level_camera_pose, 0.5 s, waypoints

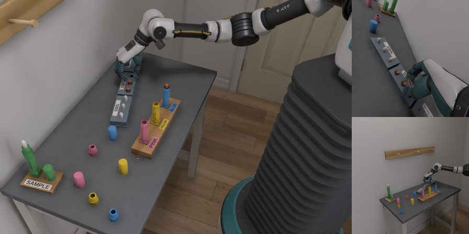R -135 773 980, 0 100 1, -91 0 -42, 24, tips 15 27 124, 24 66 125, 6 66 125, -10 40 66, -21 39 60. Base. Camera 833, 4 71 71, 100 -5 0
R466693495500600501409500458024t500500500i500500500m500500500r500500500l500500500 B500500500

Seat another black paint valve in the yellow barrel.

R466698495500600500409500458024l499500499
